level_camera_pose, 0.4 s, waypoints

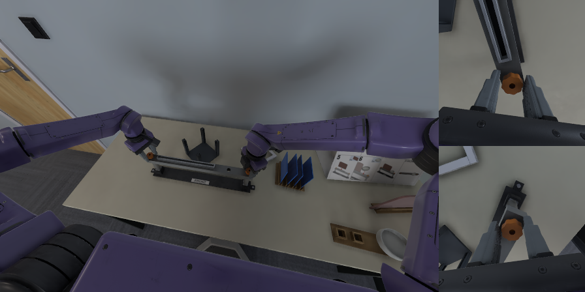R 124 549 293, 0 100 0, 41 0 -91, 36. L -308 548 372, 0 100 0, -57 0 -82, 36. Base. Camera 707, 0 79 61, 100 0 0
R531637323500600500541500409036 L423637343500600500443500418036 B500500500

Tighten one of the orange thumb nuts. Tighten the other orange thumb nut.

R531637323500600500600500493036 L423637343500600500544500410036
